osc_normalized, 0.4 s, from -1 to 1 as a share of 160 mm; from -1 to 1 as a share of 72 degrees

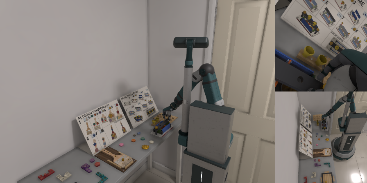R 152 438 82, 0 0 -100, 24 97 0, 13, tips 20 27 124, 16 68 125, 6 43 75. Base. Camera -1172 -296 870, 74 59 -33, 61 -79 -3

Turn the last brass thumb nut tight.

[0.122, -0.075, 0.004, -0.002, 0.000, -0.038, 0.68, -0.032, -0.018, 0.002, 0.000, 0.000, 0.000, 0.000, 0.000, 0.000, -0.001, 0.000, 0.001]
